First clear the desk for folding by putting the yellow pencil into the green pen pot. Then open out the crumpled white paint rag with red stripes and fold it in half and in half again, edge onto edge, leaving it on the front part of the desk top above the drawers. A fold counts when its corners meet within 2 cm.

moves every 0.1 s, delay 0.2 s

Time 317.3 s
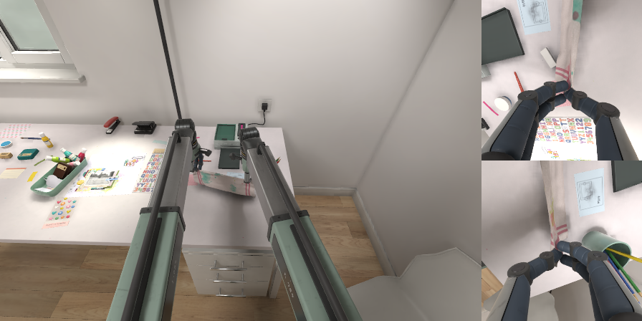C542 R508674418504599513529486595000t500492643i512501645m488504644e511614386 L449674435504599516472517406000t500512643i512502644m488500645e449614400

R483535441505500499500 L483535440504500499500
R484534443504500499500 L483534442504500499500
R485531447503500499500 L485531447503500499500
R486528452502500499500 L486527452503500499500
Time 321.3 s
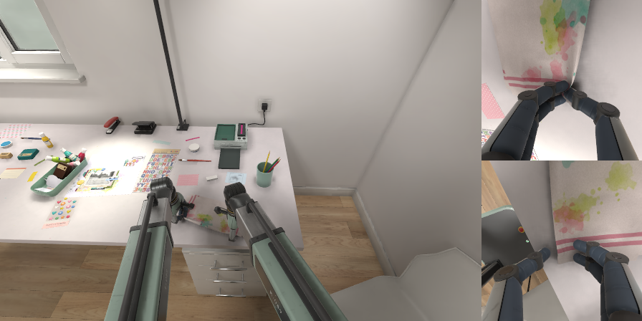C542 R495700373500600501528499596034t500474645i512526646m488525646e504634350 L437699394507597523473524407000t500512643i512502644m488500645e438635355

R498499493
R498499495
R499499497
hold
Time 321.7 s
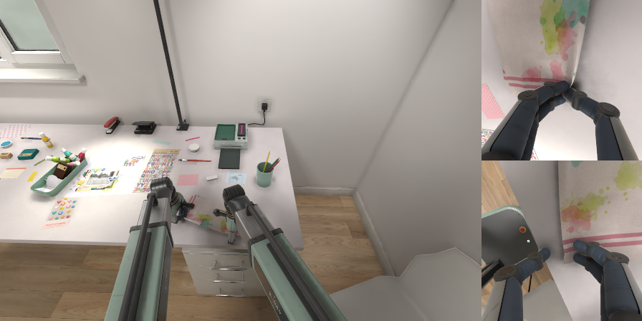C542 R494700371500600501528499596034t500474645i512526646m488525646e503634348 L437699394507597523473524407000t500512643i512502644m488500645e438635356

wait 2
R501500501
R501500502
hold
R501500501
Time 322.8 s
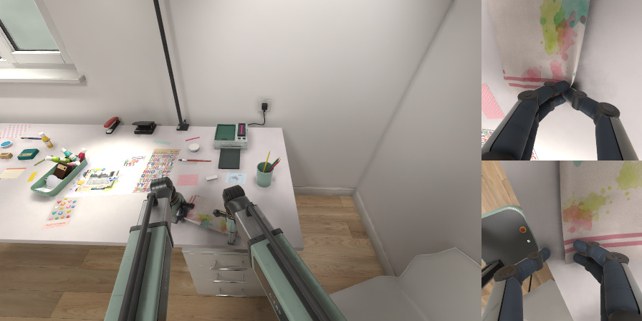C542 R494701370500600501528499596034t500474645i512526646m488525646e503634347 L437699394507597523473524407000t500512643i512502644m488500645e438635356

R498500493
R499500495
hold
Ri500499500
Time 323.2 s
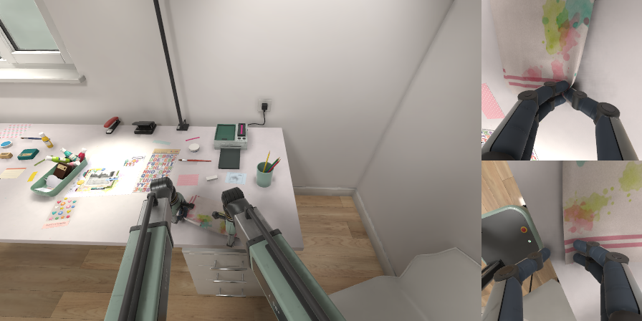C542 R493701368501600501528499596034t500474645i512526646m488525646e503634345 L437699394507597523473524407000t500512643i512502644m488500645e438635356

hold
Rm500499501
hold
R500499500t500493500i500506500m500506501
R500496500t500482500i500519500m500521500
R501492501t500476500i500525500m500532499
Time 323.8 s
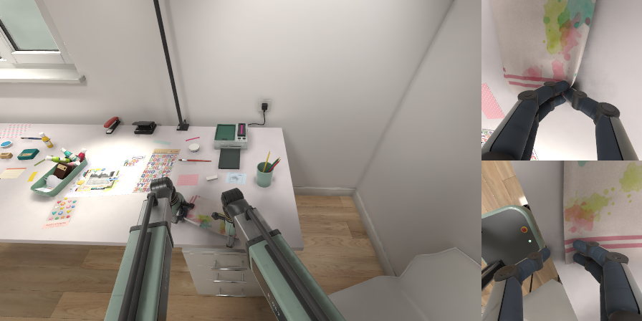C542 R493701368501600501528499596034t500474645i512525646m488525647e503634345 L437699394507597523473524407000t500512643i512502644m488500645e438635356

R502489505499502500500t500481500i500520500m500533497
R504487508499503500500m500514499
R507490512499505499500m500500499
R509494515499507498500m500493501
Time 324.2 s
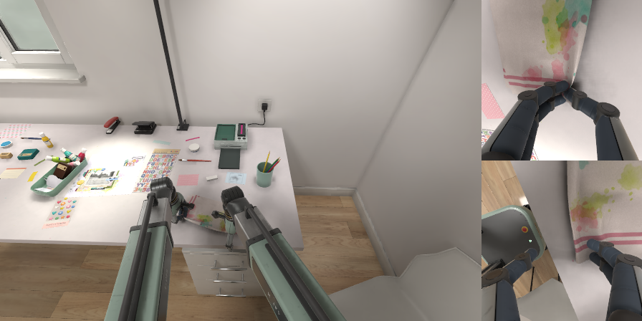C542 R493699368501600501528499596083t500451646i512548647m488555646e503633345 L437699394507597523473524407000t500512643i512502644m488500645e438635355

R511497517499508497500
R512498518498509497500
R512498519498509497500
R512498519499509498500
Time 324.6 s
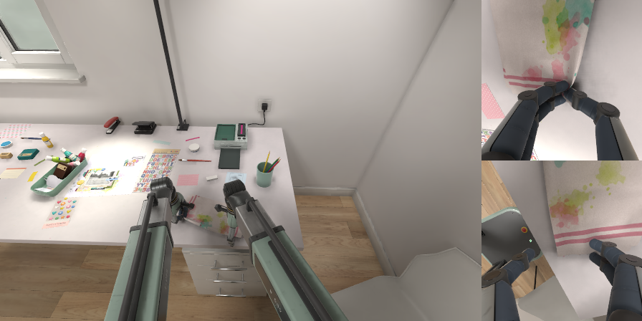C542 R495697372502600499534500594084t500449646i512550647m488551646e504631350 L437699394507597523473524407000t500512643i512502644m488500645e438635355

R512498518499509498500
R512498518499509498500
R512498518499509497500
R511498518498509497500
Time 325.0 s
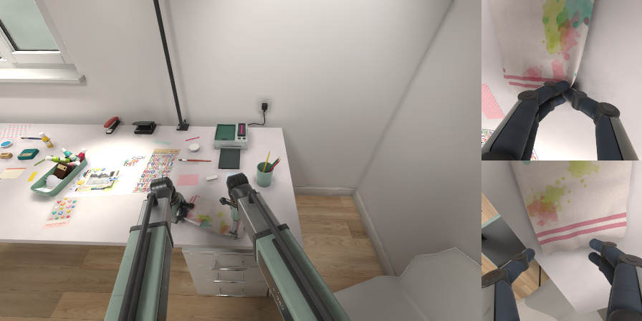C542 R500696379505600497545500589084t500449646i512550647m488550647e505631356 L437699394507597523473524407000t500512643i512502644m488500645e438635355

R511498517498508497500
R511499516499508498500
R508499512499506498500
R505499507
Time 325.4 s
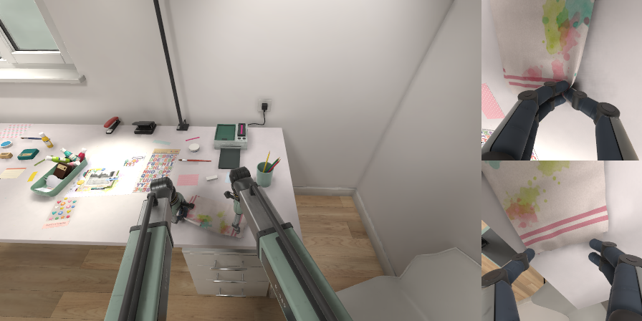C542 R503696384508600494553501585084t500449646i512550647m488550647e506631363 L437699394507597523473524407000t500512643i512502644m488500645e438635355

hold
hold
hold
hold
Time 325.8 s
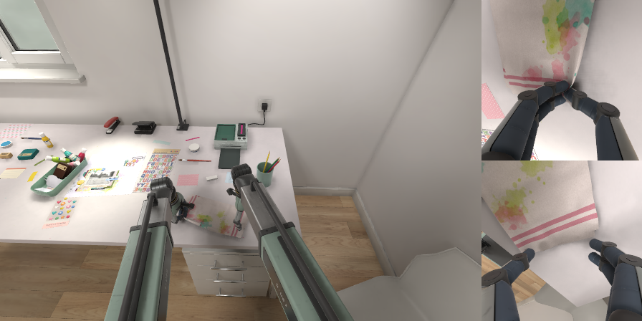C542 R505696387509599493557500582084t500449646i512550647m488550647e507631367 L437699394507597523473524407000t500512643i512502644m488500645e438635355

hold
R500500500t500493500i500507500m500507500
R500501500501499500500
R499502499
R499503499501498500500
R499503498
R499503498500498500500
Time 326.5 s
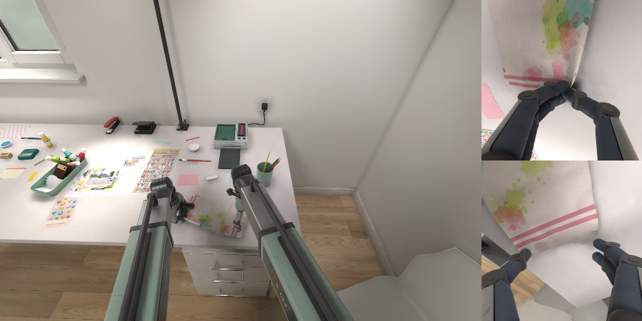C542 R505696387509599494556500583097t500443646i512556647m488556647e507632367 L437699394507597523473524407000t500512643i512502644m488500645e438635355

R499504499
R500505499500499499500
R500507500
R500508500
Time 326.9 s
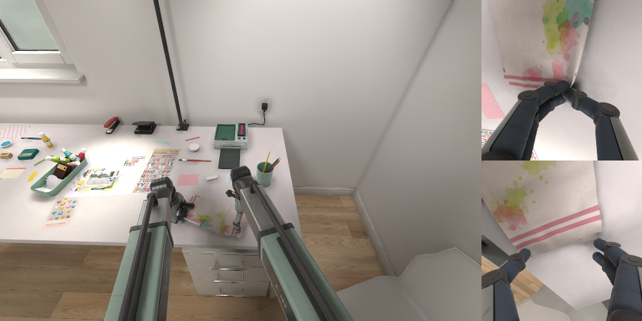C542 R504698386509599495554500584097t500442646i512557647m488557647e507633366 L437699394507597523473524407000t500512643i512502644m488500645e438635355

R500507500
R500506500
hold
hold
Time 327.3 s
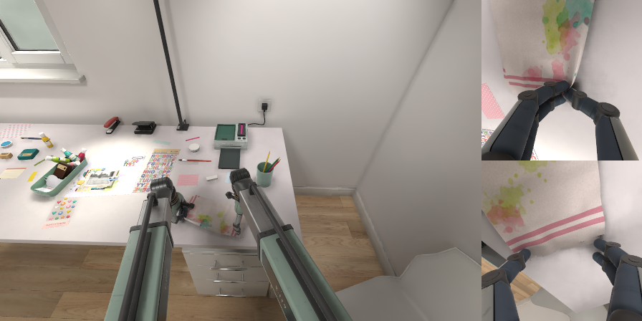C542 R504700386510599495554499584097t500442646i512557647m488557647e506635366 L437699394507597523473524407000t500512643i512502644m488500645e438635355

hold
Rt500493500
Rt500498502
Rt500498502
Rt500497502
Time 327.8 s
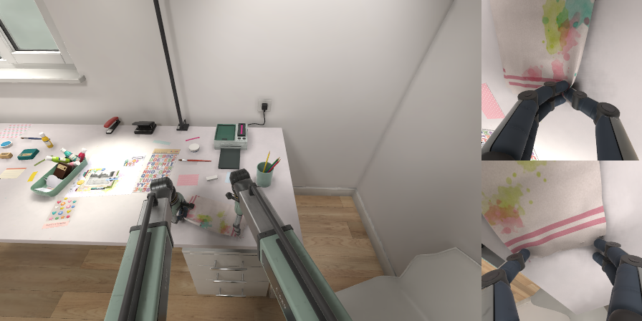C542 R504701386510599495554499584100t500439646i512557647m488557647e506635366 L437699394507597523473524407000t500512643i512502644m488500645e438635356

R501501500t500495500
Rt500493500
R500501499501500500500t500492499
R500501499t500492498
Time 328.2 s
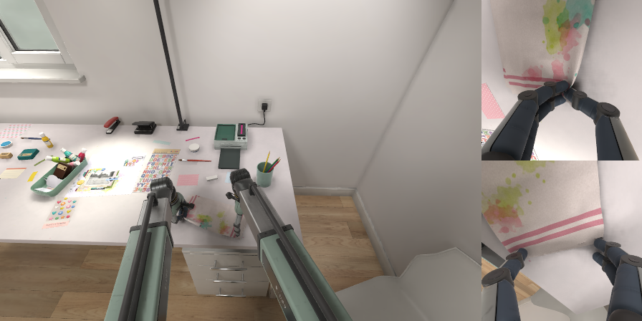C542 R504701386510599494554500584103t500436648i512557647m488557647e506635366 L437699394507597523473524407000t500512643i512502644m488500645e438635356

hold
hold
hold
hold
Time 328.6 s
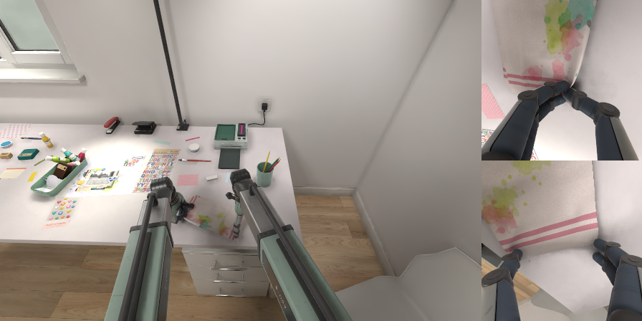C542 R504701386509599495554499584111t500428646i512556647m488557647e506635366 L437699394507597523473524407000t500512643i512502644m488500645e438635356

hold
Rt500494499
hold
hold
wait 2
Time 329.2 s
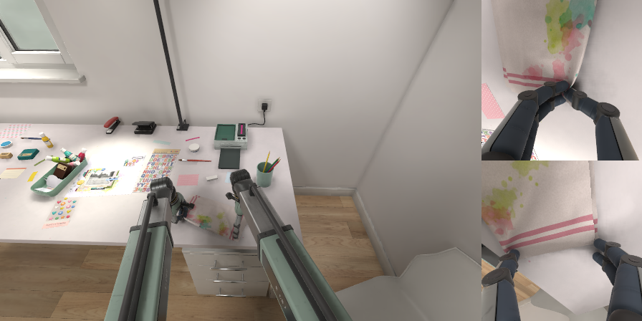C542 R504701386510599495554499584116t500423645i512557647m488557647e506635366 L437699394507597523473524407000t500512643i512502644m488500645e438635356

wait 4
R501500500500498500500
R502500500500497500500
R503500499500495500500
R503500499500495500500
R502499499500495501500
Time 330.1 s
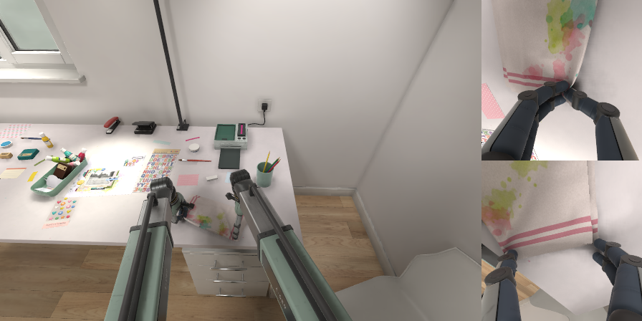C542 R504701386510599496553499585118t500422645i512557647m488557647e506636366 L437699394507597523473524407000t500512643i512502644m488500645e438635356

R502496499500495502500
R502489500501494504500
R501482500502493506500
R501478500503493507500
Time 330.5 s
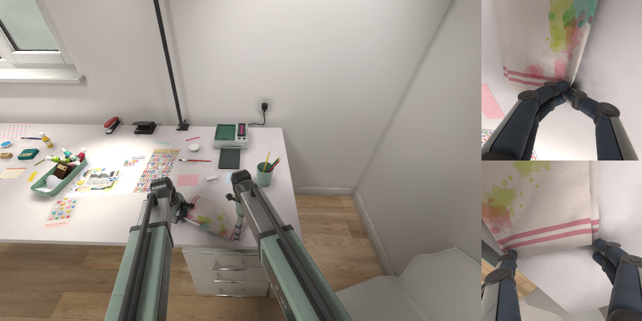C542 R505701386509600496548499588118t500421644i512557647m488557647e507635365 L437699394507597523473524407000t500512643i512502644m488500645e438635355

R501479500503494507500
R501485499502495505500
hold
hold
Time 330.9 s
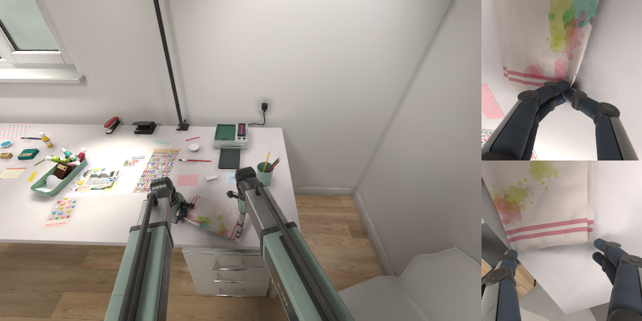C542 R505695386503600499542500591118t500421644i512557647m488557647e511630363 L437699394507597523473524407000t500512643i512502644m488500645e438635355

hold
hold
R498498502500503500500t500508501i500494500m500494500 L500499498498500501500i500521487
R496497504500507500500t500515501i500488500m500488500 L499498497496500501500t500481489i500510492m500512492
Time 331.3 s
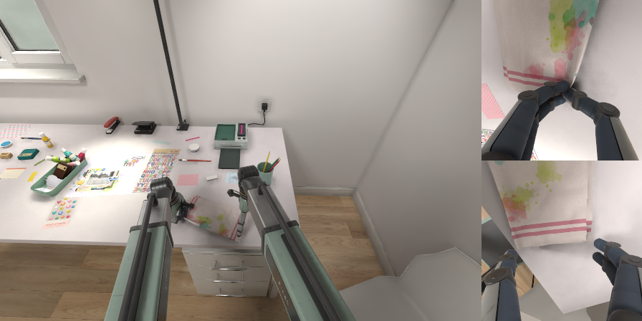C542 R505693386500600500539500592118t500421644i512557647m488557647e512629362 L437699394507597523473524407000t500512643i512502644m488500645e438635355

R493494506500512500500i500488500m500488500 L498496494494500502500t500499498i500490500m500491499
R490492507500515500500t500513500i500488500m500488500 L497495492492500503500t500513502i500475502m500477502
R489491508500518500500t500511500i500488500m500488500 L497495490490500503500t500516503i500473503m500474502
R488490509500519500500t500511500i500488500m500488500 L496495490489500503500t500516503i500478502m500479502
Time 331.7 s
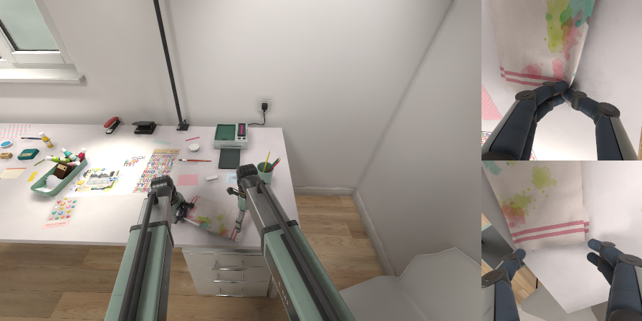C542 R504693387500600500545500589096t500434646i512548647m488548647e511628363 L437699393506598520472521406000t500511643i512500644m488499644e438634356

R488490510500519500500t500511500i500488500m500488500 L496495490489500503500t500507501i500490501m500491501
R488490510500519500500t500512500i500488500m500488500 L496496490490500503500t500502500i500498500
R488491509500519500500t500512500i500495500m500495500 L497499492492500503500
R488491509500519500500t500512500i500495500m500495500 L498504494494500502500
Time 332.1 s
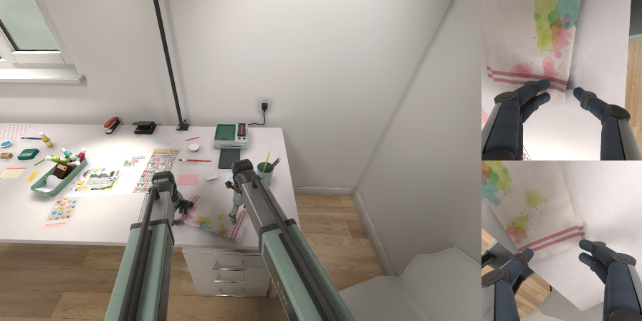C542 R500689390500600500564500577067t500448646i512533647m488533647e508626366 L435698389502600507472508404036t500527645i512474647m488474647e439632360

R488491509500520500500t500510500i500496500m500496500 L499507496
R487490509500520500500t500512500 L500507498
R487491509500521500500t500512500 L501499499
R487492510500521500500t500504499i500496499m500496499 L501488500500501500500
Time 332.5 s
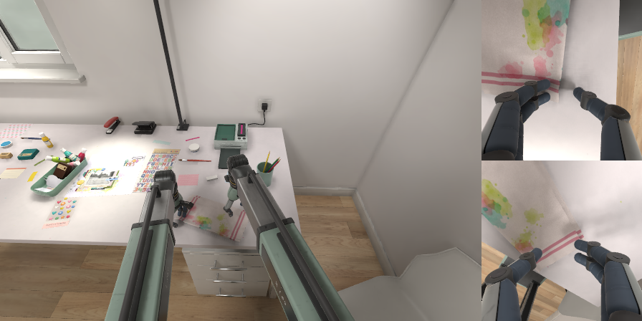C542 R497687392500600500577500564049t500461646i512527647m488527647e504624369 L435699387500600501472501404035t500527645i512475647m488475647e439633362

R487495510500521500500t500513496i500489497m500489497 L504475499500505500500
R487497511500522500500t500505498i500497499m500497499 L508467498500512500500
R484499512499523500500t500513497i500494498m500494498 L518470496501527500500
R482499514498525500500t500498502i500506502m500506502 L527479494502542500500
